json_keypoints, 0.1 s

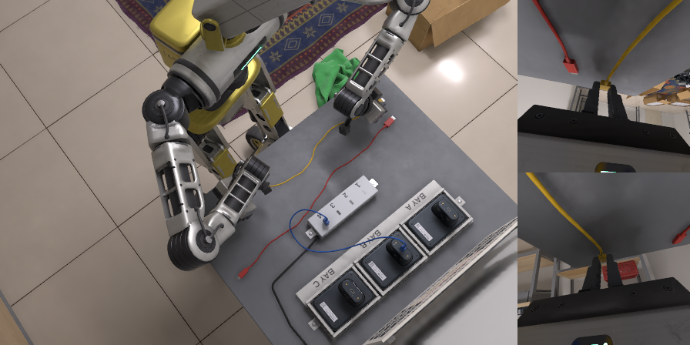R 208 -297 35, -16 -62 -77, 97 -26 0, 12. L 354 245 35, 16 62 -77, -97 26 1, 16. Base. Camera 570 -478 1446, -24 24 -94, 79 61 -5
{"right": {"points": [227.8, -222.9, 127.3, 192.8, -292.6, 34.8, 223.6, -300.8, 34.8]}, "left": {"points": [334.9, 170.9, 127.2, 336.7, 249.5, 34.8, 371.2, 240.3, 34.5]}, "base": [0.0, 0.0, 0.000]}

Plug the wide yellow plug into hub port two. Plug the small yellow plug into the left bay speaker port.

{"right": {"points": [258.9, -240.6, 163.2, 234.5, -292.2, 57.2, 253.8, -297.4, 57.1]}, "left": {"points": [346.6, 148.6, 169.0, 350.0, 206.2, 63.4, 369.1, 200.5, 62.7]}, "base": [-0.1, -0.1, 0.000]}
